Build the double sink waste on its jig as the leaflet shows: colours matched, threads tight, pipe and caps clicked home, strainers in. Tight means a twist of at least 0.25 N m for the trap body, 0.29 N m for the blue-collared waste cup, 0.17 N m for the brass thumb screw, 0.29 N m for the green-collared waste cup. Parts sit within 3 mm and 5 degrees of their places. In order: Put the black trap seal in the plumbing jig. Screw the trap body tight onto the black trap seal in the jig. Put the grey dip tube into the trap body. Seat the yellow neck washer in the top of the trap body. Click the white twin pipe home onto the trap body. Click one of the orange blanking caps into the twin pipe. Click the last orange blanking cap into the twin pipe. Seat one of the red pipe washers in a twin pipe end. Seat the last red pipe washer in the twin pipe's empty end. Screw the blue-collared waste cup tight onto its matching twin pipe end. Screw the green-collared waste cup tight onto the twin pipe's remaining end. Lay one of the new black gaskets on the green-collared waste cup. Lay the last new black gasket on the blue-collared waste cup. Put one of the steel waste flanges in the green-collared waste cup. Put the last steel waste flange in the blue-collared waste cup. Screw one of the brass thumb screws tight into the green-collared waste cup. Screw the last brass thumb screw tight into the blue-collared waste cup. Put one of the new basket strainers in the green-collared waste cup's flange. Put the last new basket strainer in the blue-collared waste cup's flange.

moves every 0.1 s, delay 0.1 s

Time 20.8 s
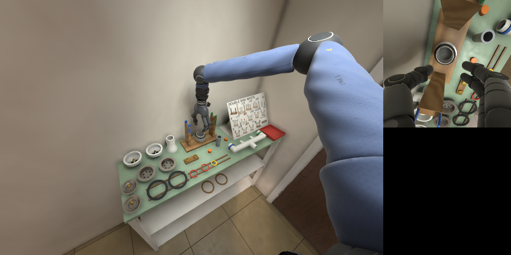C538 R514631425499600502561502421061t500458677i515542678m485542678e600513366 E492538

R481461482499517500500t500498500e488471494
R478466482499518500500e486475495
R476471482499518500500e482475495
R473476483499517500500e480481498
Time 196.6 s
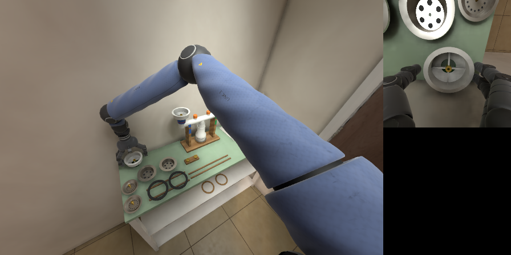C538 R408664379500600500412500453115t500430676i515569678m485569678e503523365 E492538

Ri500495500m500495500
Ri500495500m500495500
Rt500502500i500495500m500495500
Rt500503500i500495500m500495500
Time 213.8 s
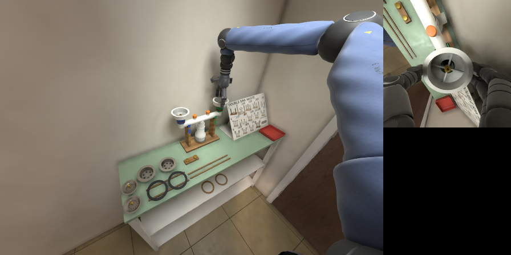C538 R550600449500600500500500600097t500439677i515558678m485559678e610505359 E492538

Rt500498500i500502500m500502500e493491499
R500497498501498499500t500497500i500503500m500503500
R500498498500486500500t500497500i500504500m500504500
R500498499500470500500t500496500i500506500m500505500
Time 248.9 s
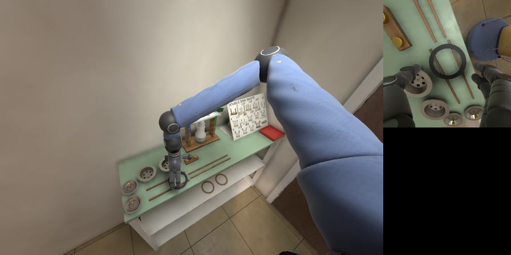C538 R480662349500600500501500400122t500426676i515572678m485571678e571526376 E492538

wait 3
R500512499
R500524499
R500526499
R500520499e501515503
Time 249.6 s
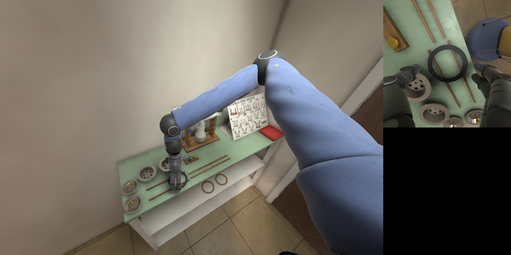C538 R480668349500600500501500400122t500426676i515572678m485571678e571532377 E492538

R500511498e500508501
hold
hold
hold
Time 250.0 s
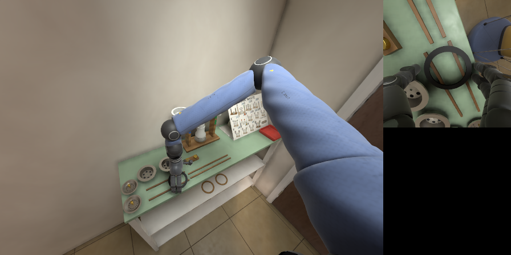C538 R480672349500600500501500400122t500426676i515572678m485571678e570533377 E492538

hold
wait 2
R499499499
R498500499500501500500
R498501499
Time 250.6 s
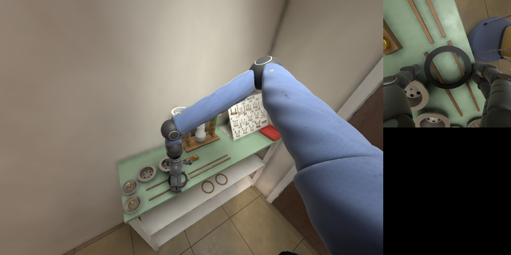C538 R480672349500600500500500400122t500426676i515572678m485571678e570534377 E492538

R499502499
R499502499
R499502499
R499499499
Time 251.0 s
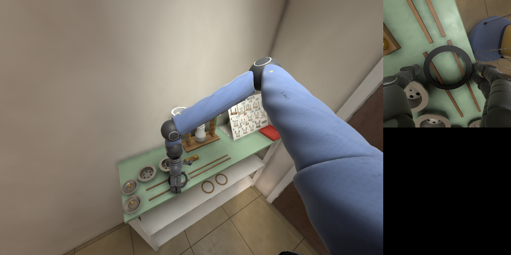C538 R480673349500600499500499400122t500426676i515572678m485572678e570535378 E492538

Rm500501500
hold
hold
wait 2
Rt500507500i500492500m500493500
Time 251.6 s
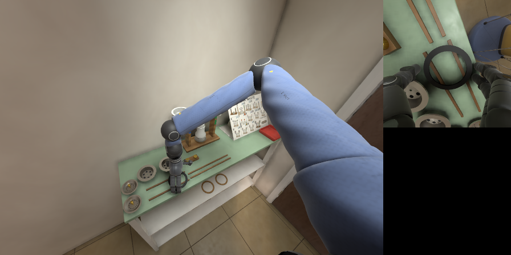C538 R480673349500600499500499400123t500426676i515572678m485572678e570535378 E492538

Rt500513500i500487500m500488500
Ri500488500m500488500
Rt500508500i500494500m500494500
Rt500496501i500498501m500499501
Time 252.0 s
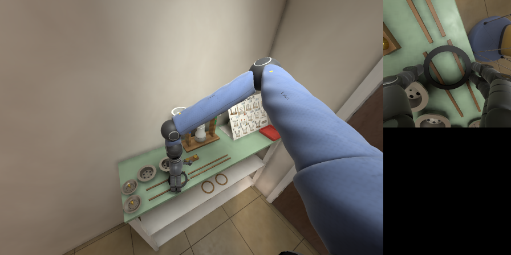C538 R480673349500600499500499400105t500436676i515563677m485564678e570535378 E492538

Rt500496501i500497501m500498501
Rt500498501i500495501m500496501
Rt500502500
Rt500503500i500495500m500496500
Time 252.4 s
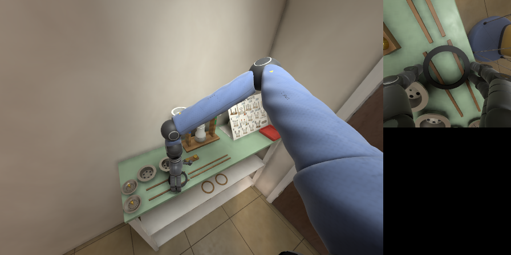C538 R480673349500600499500499400105t500434677i515560678m485561678e570535378 E492538

Rm500496500
hold
R500496499t500503500i500496500m500496500
R500486499i500496500
R500472500500497500500t500504500i500496500
R502456502500490500500i500496500m500497500
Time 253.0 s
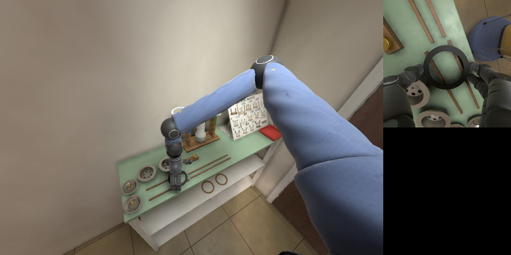C538 R480667349500600499502499400101t500435677i515558678m485559678e572530377 E492538

R504443506500483500500t500504500i500496500m500497500e517455488
R505437511500477500500i500496500m500497500e519449484
R506435514500473499500e522450482
R507434517500469499500t500504500i500496500m500497500e523453480
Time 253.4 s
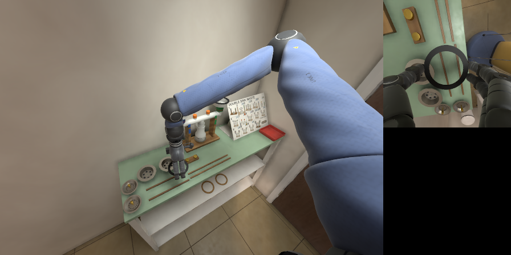C538 R483641354499600500533500406098t500436677i515557678m485557678e579509370 E492538

R507435520500467499500e522455478
R507436524500465499500e521458477
R506440525500465499500m500497500e517462478
R505445527500467500500m500498500e513466479
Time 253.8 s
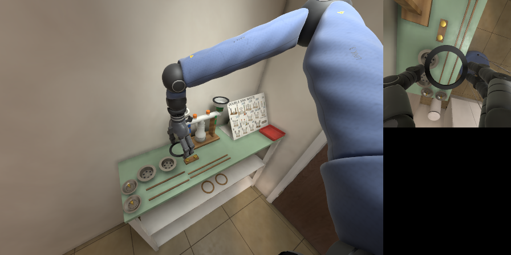C538 R486615365500600500576500434096t500437677i515555678m485556678e588491360 E492538

R504452528500470500500t500502500e508471481
R503458531500473499500t500501500m500499500
R502464532501475499500
R500470533501478500500
